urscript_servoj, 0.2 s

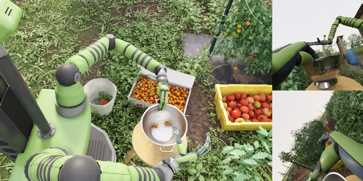R joints -6 28 -9 122 -51 -58 102, 657 -60 944, 21 98 0, 98 -21 0, 118, tips 15 -28 141, 23 110 144, 6 110 144. L joints 71 83 76 102 -3 52 -85, 556 169 748, -7 -86 -51, -26 51 -82, 7, tips 14 -24 147, 21 -47 143, 6 -45 143. Torso joints 267. Camera 400 -483 1824, 1 58 -82, 100 5 5
servoj([-0.1038, 0.4824, -0.1516, 2.1210, -0.8855, -1.0089, 1.7783]) # right
rq_move(0) # right
set_thumb([0.015, -0.028, 0.141]) # right
set_index([0.023, 0.110, 0.144]) # right
set_middle([0.006, 0.110, 0.144]) # right
servoj([1.2344, 1.4517, 1.3227, 1.7846, -0.0557, 0.9048, -1.4835]) # left
rq_move(241) # left
set_thumb([0.014, -0.024, 0.147]) # left
set_index([0.021, -0.047, 0.143]) # left
set_middle([0.006, -0.045, 0.143]) # left
set_torso([0.267])

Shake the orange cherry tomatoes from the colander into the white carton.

servoj([-0.1042, 0.4814, -0.1517, 2.1211, -0.8850, -1.0078, 1.7784]) # right
servoj([1.3865, 1.4044, 1.3724, 1.8740, -0.0454, 0.8643, -1.4660]) # left
rq_move(255) # left
set_thumb([0.017, -0.061, 0.143]) # left
set_index([0.018, -0.024, 0.131]) # left
set_middle([0.005, -0.035, 0.137]) # left
